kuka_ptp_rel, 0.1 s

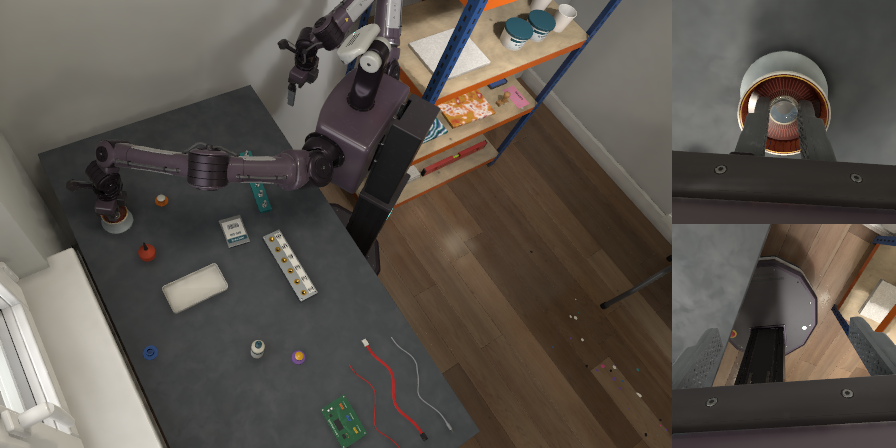R joints -24 143 64 142 -58 44 -165, 286 -112 186, 0 0 -100, 0 -100 0, 110. L joints -51 133 16 70 -54 36 136, 536 526 53, 4 3 -100, 45 -89 0, 23. Torso joints 617. Base. Camera -180 996 1489, 9 -49 -87, -87 -47 18

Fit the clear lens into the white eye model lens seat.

L: PTP_REL {A1 0.37, A2 -0.10, A3 -0.10, A4 0.28, A5 -0.18, A6 -0.08, A7 -0.05}
L: GRIP(20.8)
